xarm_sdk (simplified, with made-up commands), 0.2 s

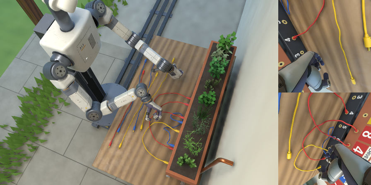R 591 -193 118, 22 -83 -52, 72 50 -48, 16, tips 17 25 106, 17 69 107, 6 43 75, -10 41 66, -22 39 60. L 597 239 64, 7 83 -56, -58 49 66, 15, tips 17 -26 106, 17 -68 107, 6 -44 74, -10 -40 66, -21 -39 59. Base. Camera 799 -553 1422, -26 35 -90, 91 40 -10
right.set_servo_cartesian([590.6, -192.7, 117.8, -137.1, 45.1, 157.8])
right.set_gripper_position(138)
right.move_thumb(16.9, 25.4, 106.3)
right.move_index(17.2, 68.6, 107.4)
right.move_middle(6.3, 43.5, 74.8)
right.move_ring(-10.1, 40.7, 66.1)
right.move_little(-21.5, 39.1, 60.0)
left.set_servo_cartesian([597.1, 238.6, 63.6, 130.2, 30.6, -161.4])
left.set_gripper_position(134)
left.move_thumb(17.1, -25.8, 106.4)
left.move_index(17.1, -68.1, 107.4)
left.move_middle(6.1, -43.6, 74.0)
left.move_ring(-9.7, -40.2, 66.1)
left.move_little(-21.2, -39.4, 59.5)
base.move(0.0, 0.0, 0.0)

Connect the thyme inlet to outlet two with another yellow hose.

right.set_servo_cartesian([577.6, -201.1, 109.8, -143.1, 45.9, 145.9])
right.move_thumb(16.8, 25.2, 106.2)
right.move_index(17.1, 68.5, 107.9)
right.move_middle(6.1, 43.6, 74.4)
right.move_ring(-10.2, 40.8, 66.1)
right.move_little(-21.0, 39.8, 59.6)
left.set_servo_cartesian([585.8, 257.0, 62.4, 135.9, 33.1, -150.3])
left.set_gripper_position(135)
left.move_thumb(17.0, -25.7, 106.0)
left.move_index(16.7, -68.1, 107.4)
left.move_ring(-9.7, -40.2, 65.7)
left.move_little(-21.2, -39.4, 59.3)
